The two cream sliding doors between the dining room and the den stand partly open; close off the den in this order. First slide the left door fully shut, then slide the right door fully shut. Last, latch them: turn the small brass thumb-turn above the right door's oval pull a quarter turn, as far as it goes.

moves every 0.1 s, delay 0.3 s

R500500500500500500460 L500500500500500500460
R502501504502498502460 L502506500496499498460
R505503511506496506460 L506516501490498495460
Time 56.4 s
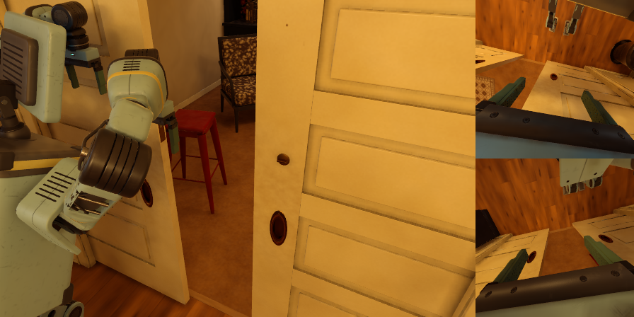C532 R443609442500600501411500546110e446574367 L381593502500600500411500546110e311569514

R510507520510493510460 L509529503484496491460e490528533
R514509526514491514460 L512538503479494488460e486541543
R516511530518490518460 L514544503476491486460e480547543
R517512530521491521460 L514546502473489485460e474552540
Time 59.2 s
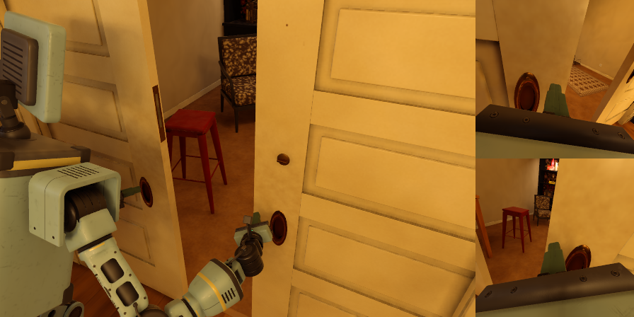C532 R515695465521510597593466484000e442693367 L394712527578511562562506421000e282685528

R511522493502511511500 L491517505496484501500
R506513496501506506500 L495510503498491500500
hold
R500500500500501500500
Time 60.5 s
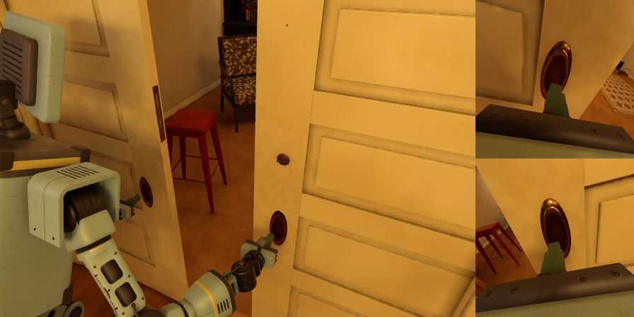C532 R527714463546515588589500454000e438697371 L389728534546520587589500454000e293699513

R507500514 L507500514
R505499510 L505499509
R503500505 L507500502
L510500497500502500500
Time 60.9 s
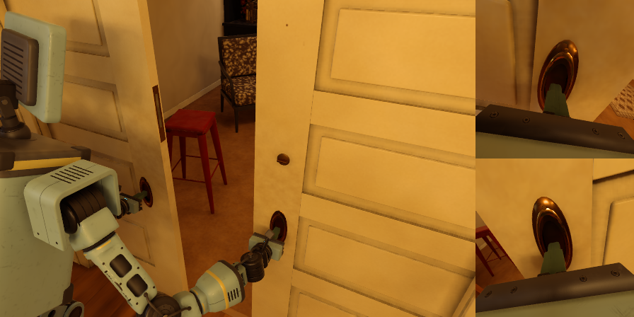C532 R533715472546515588589500454000e444698380 L394729545545520587589500454000e297697516

L512500495
L511500495500502500500
L512500495500503500500
L514500493e508498501
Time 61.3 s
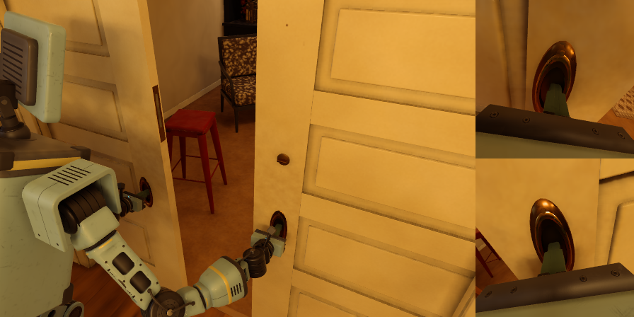C532 R535715475546515588589500454000e446698383 L397729546546520586588500453000e299696516

L516500492499504500500
L518500491499505500500
L520500490499506500500
L521500490
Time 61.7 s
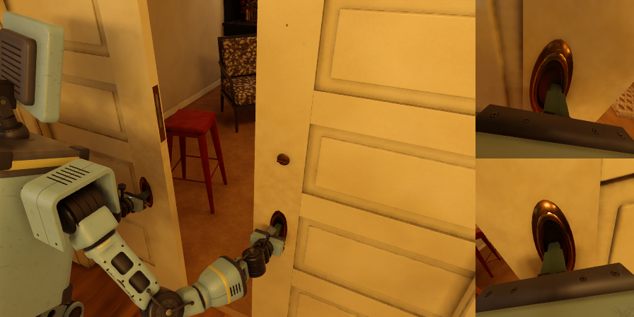C532 R534714475546515588589500454000e446698383 L397729546546519587589500453000e301696515

L521500490499506500500
L521500490499507500500
L522500489
L523500488499507501500
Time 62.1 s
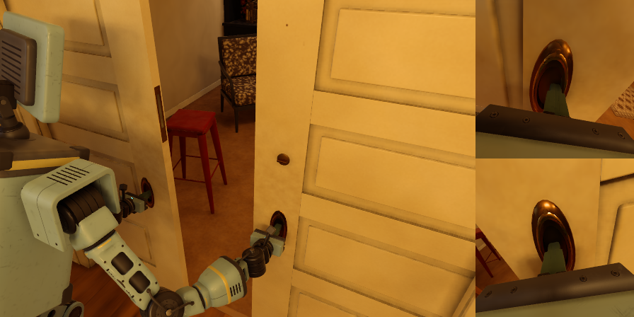C532 R534714475546515588589500454000e446698383 L400729545546519586588500453000e302697515

L526500487499509501500e512496500
L528500486e513496500
L530500485499510500500e514497499
L532500484499511500500e514497499
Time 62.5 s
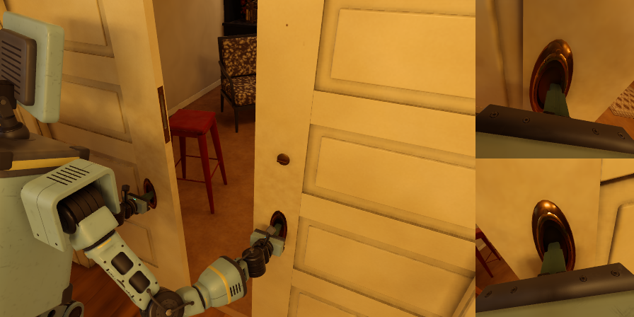C532 R534714475546515588589500454000e446698383 L403729543548519586587500451000e305697514

L534500483499512500500e515496498
L535501482499512500500e516496498
L536501482499512500500e517496498
L537501482499512501500e518496497
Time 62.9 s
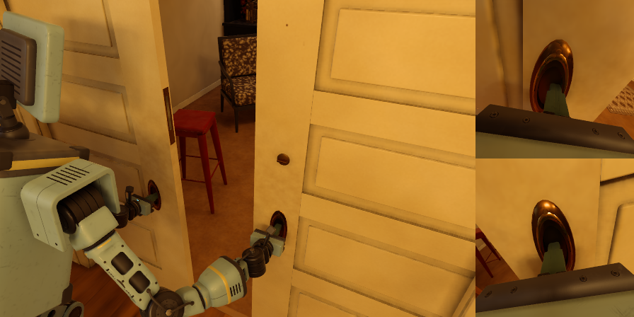C532 R534714475546515588589500454000e446698383 L409729540550519584586500449000e309696512

L537501481499512501500e518495496
L537501481499512500500e519494495
L537501482499512500500
L537501482498512500500
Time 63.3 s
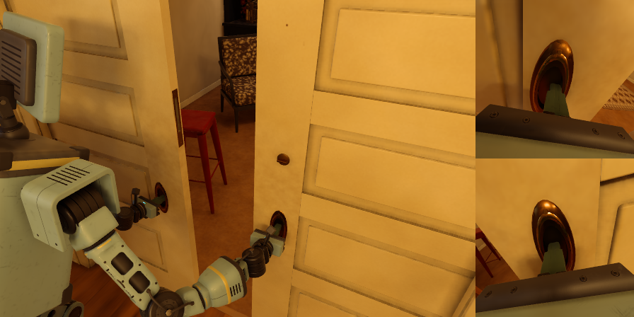C532 R534714475546515588589500454000e446698383 L417729535556519581582501443000e316696510

L537501482498511501500
L537501482499510501500e522492493
L536501483499510500500
L534501484499510500500
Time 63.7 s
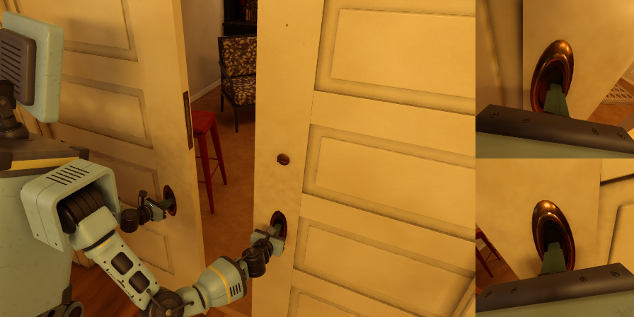C532 R534714475546515588589500454000e446698383 L427729530563519576577500436000e322695507

L530501486499510501500
L526501488
L522501491499507500500
L518501493
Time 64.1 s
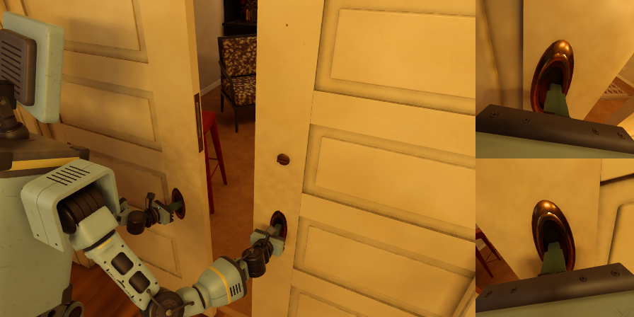C532 R534714475546515588589500454000e446698383 L437729524568519571572500431000e330693503

L517501494499506501500
hold
hold
hold
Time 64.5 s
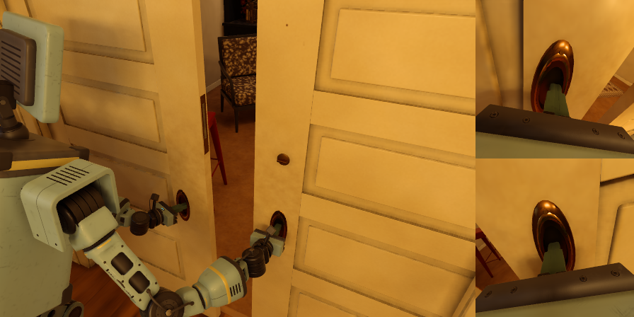C532 R534714475546515588589500454000e446698383 L441729522570519569570501428000e333692501

hold
R504504501
R505506501
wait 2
L520501492
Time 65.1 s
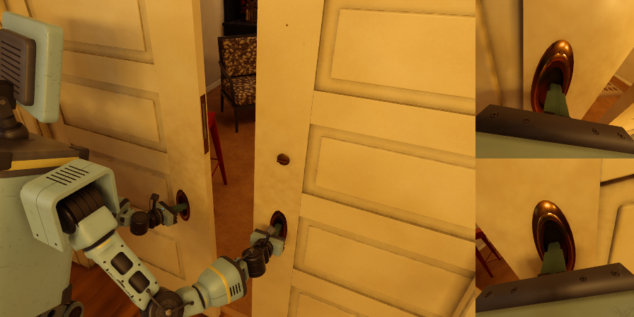C532 R534714475546515588589500454000e446698383 L441729522570519569570501428000e332692501

L523501490e514492495
Le514491495
hold
hold
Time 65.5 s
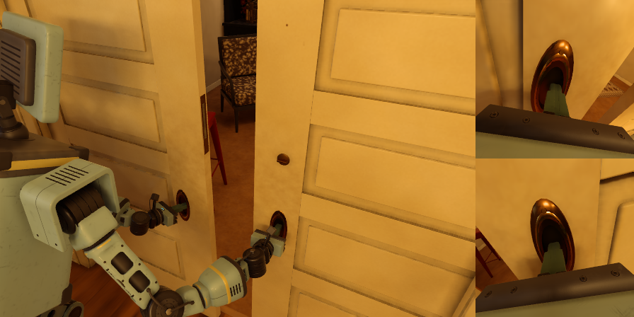C532 R534715475546515588589500454000e446698384 L441729522570519569570501429000e333692501

hold
R499504502 L514501494
R493504505 L504501495
R490502506 L495501490
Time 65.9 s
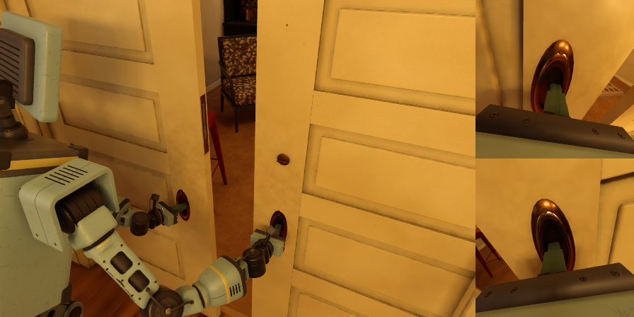C532 R534715475546515588589499454000e446698384 L441729522570519569571500429000e333692500

R489500506500499500500 L486501483499504501500e484506509
R489499506 L479500479499500501500e484508505
R486499508 L475500481499497501540e485509499
R484499509 L470499481499495501540e483511497
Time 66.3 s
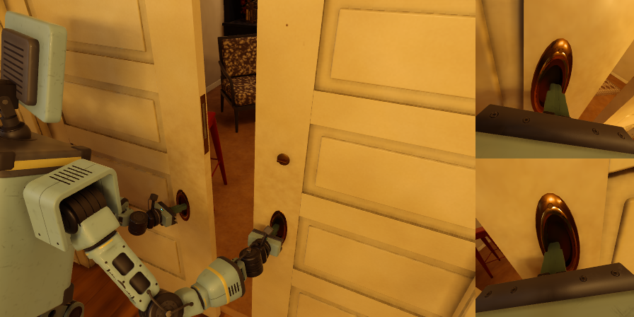C532 R532716476547515587588500453000e445698382 L440729519573520566567500426000e330693503

R482499510 L465498484499493501540e480512498
R479499512 L461498489498493501540e478511500
R477499513 L459496495498493500540e476509502
R474499514 L458496499499493500540e475508503
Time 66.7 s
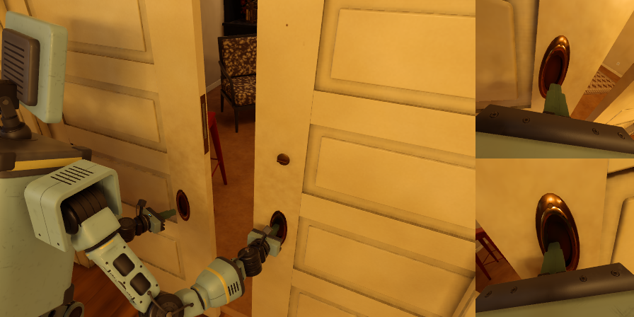C532 R532716476549515586587500451000e445698381 L429729511569522569571500430000e323697503

R473499515 L458497502499493501540e475507503
R472499515 L458496505499492501540e474505504
R471499515 L459495508499492501540e474503505
R470499516 L460495510498493501529e474502505
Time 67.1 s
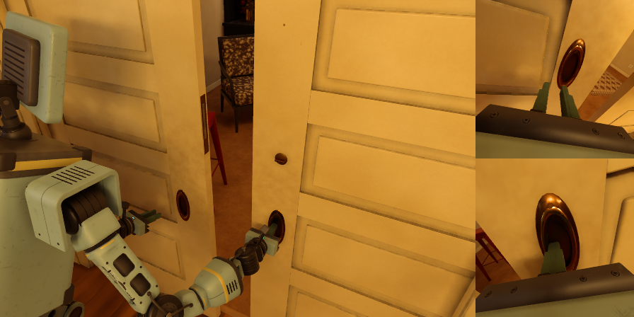C532 R530716477550515586586500450000e445698380 L412728508561525575578500437029e312701504

R469499516 L461495511498493500500e474501506
R467499517 L463497511499493500500e476500505
R465499518e506492491 L467497511499494500500e479499504
R462499520500494500500e515483489 L474497509499495500500e484499504
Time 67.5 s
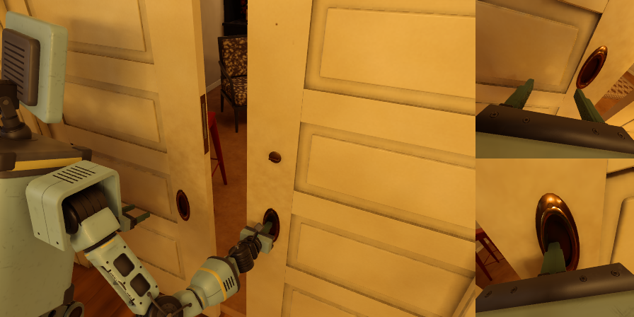C532 R526716480550515586587500450000e445697378 L395726512552528581584500446080e301703506

R461499520e521477490 L481498507
R459499521e521478494 L490499505500498500500
R458500521
R458500521 L498500501
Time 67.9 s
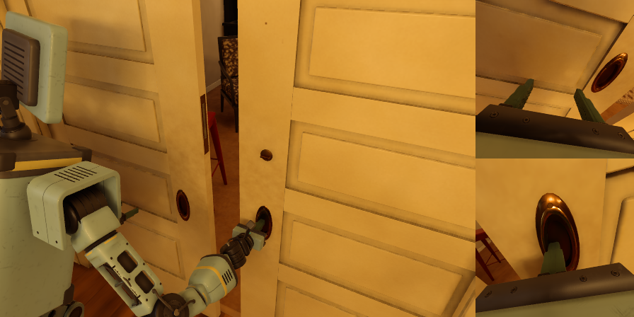C532 R519716484550514586586500450000e449691374 L383725515545530584588500453080e291702509

R458500520
R459500520
R459500519499495501500
R458500520 L498500500
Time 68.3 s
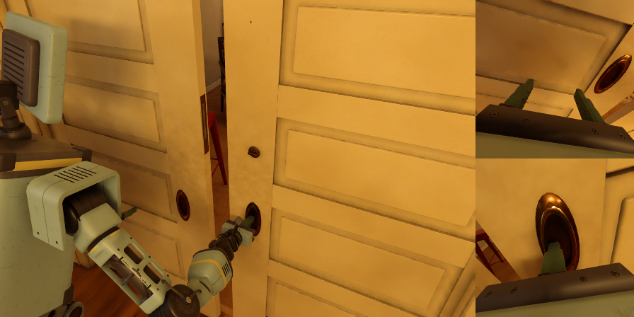C532 R509716489550514586587500450000e457684372 L381724516544529585589500454080e290702509

R458500520
R458500519
R460500518
R464500516
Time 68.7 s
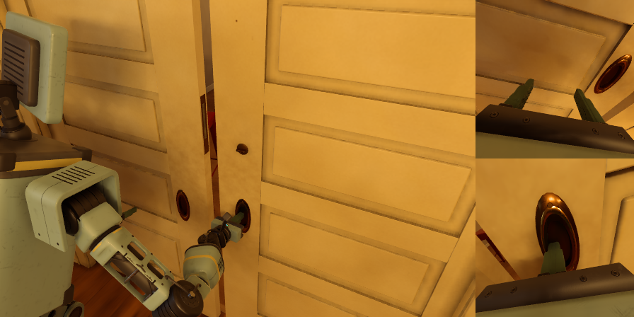C532 R500716494550514585586500449000e458683374 L381724516544529585589500454080e290702509

R468500514
R473500512
R477500510
R480500508
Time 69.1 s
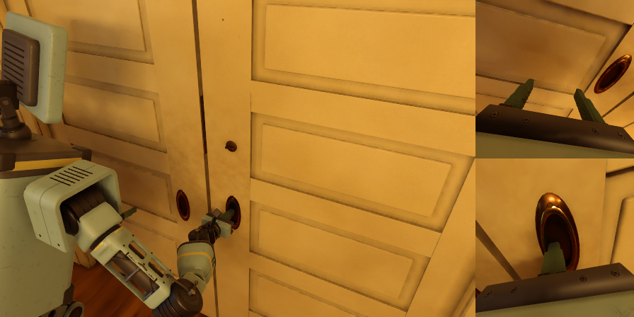C532 R491716499549514586587500450000e458685377 L381724516544529585589500454080e290702509

hold
hold
hold
hold
L496500502
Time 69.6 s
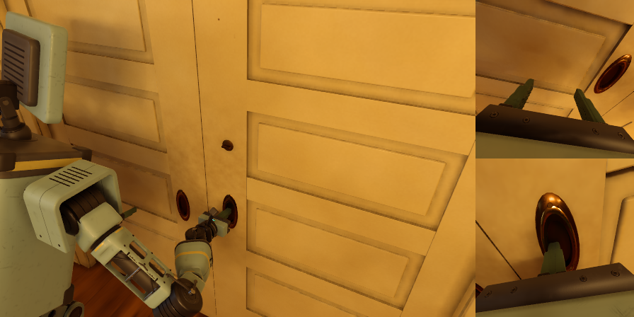C532 R488716500550514586587500450000e457686378 L381724516544529585589500454080e290702509

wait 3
R480500508
R479500508
hold
hold
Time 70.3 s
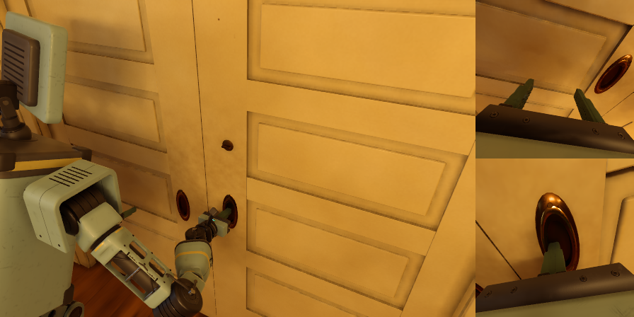C532 R488716500550515586587500450000e457686378 L381724516544529585589500454080e289702509

R487500503
R495500496
R496500485
R495497476500497501500
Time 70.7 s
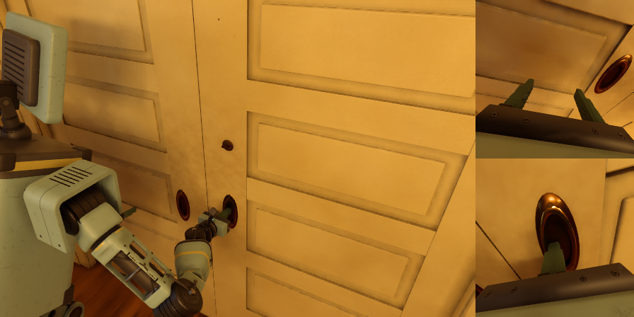C532 R488716500550515585586500449000e457686379 L381724516544529585589500454080e289702509

R496488477504499507500
R494478482509501514540
R493466486513502520540
R494457488515502524540
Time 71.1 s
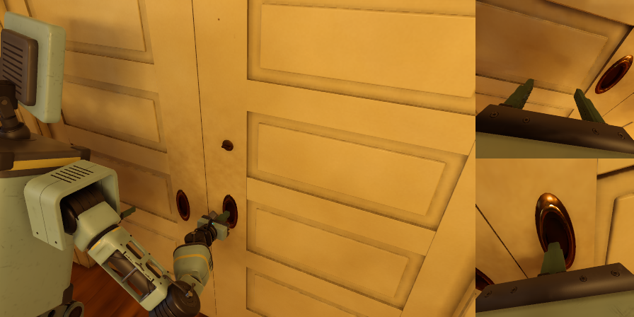C532 R487715494546515588589501454000e458683373 L380724516544529585589500454080e289702509

R496453491515503526532
R498452495515503526500
R499451498516503526500
R500451498516503525500
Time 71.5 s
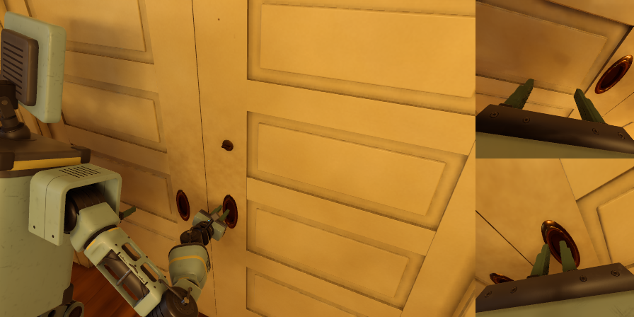C532 R484701487543512589583533455028e458675363 L380724516544529585589500454080e289702509

R500451499516502525500
R500452500516502525500
R501452501516503526500
R501453501515503525500e507491504
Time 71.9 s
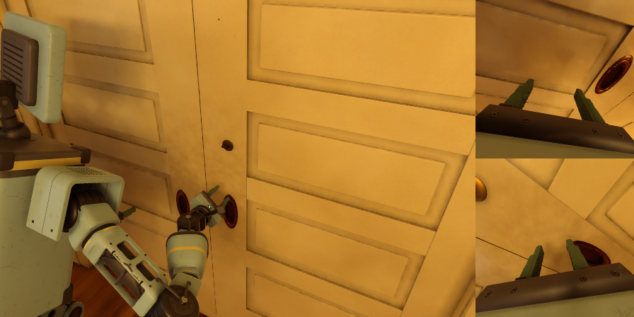C532 R483680485543508590560572465045e459668359 L380724516544529585589500454080e289702509

R501456501514502523500e507493505
R501462501512502520500e507495506
R501471501510502515500e506497506
R500479500507501510500e504498505
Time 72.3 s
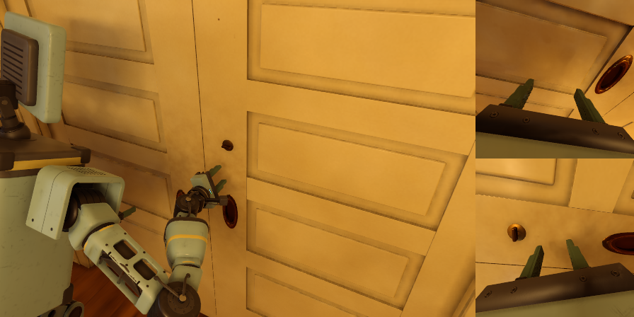C532 R483659485544503590526595484045e462664359 L380724516544529585589500454080e289702509

R500489500503501506500
hold
hold
hold
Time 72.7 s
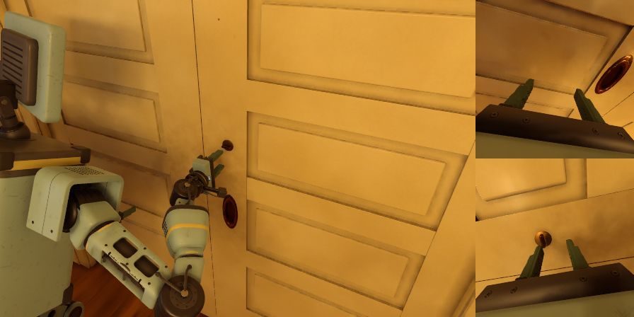C532 R484645486546500589502600499045e464662361 L380724516544529585589500454080e289702509

hold
hold
R499499500
R498498500
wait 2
